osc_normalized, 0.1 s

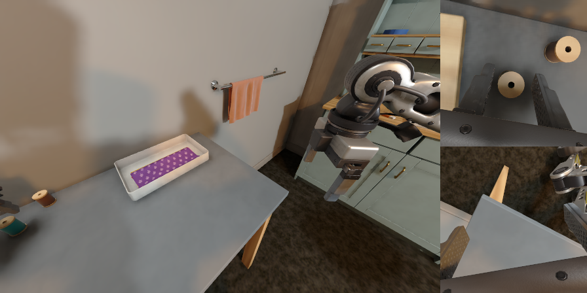R 330 -275 162, 0 0 -100, -97 23 0, 108. L 387 509 68, 36 23 -91, 54 -84 0, 43. Base. Camera 126 -12 422, 79 -11 -60, -14 -99 0

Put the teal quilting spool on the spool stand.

[0.000, 0.000, 0.000, 0.000, 0.000, 0.000, -0.96, 0.000, 0.000, -0.015, 0.000, 0.000, 0.000, 0.22, 0.000, 0.000, 0.000]
